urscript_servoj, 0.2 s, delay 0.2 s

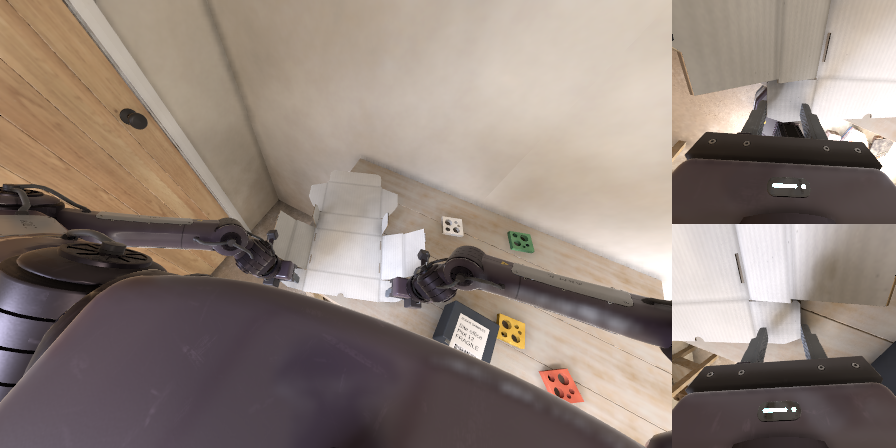R joints 66 43 -110 110 -48 -25 136, 331 -98 802, 3 20 -98, 21 -96 -19, 47. L joints 24 77 -76 123 -37 -31 125, 265 239 802, 11 -18 -98, 18 -96 19, 47. Torso joints 804. Base. Camera 117 24 1499, 48 17 -86, 34 -94 0
servoj([1.1539, 0.7422, -1.9242, 1.9278, -0.8405, -0.4296, 2.3734]) # right
rq_move(146) # right
servoj([0.4158, 1.3373, -1.3229, 2.1535, -0.6459, -0.5348, 2.1844]) # left
rq_move(145) # left
set_torso([0.804])
set_base([0.000, 0.000, 0.0000])

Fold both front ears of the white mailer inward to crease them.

servoj([1.1846, 0.8336, -1.8854, 2.0166, -0.7567, -0.2770, 2.3327]) # right
rq_move(151) # right
servoj([0.4165, 1.4352, -1.2879, 2.2386, -0.5598, -0.3456, 2.1720]) # left
rq_move(150) # left
set_torso([0.805])
set_base([0.000, 0.000, 0.0002])
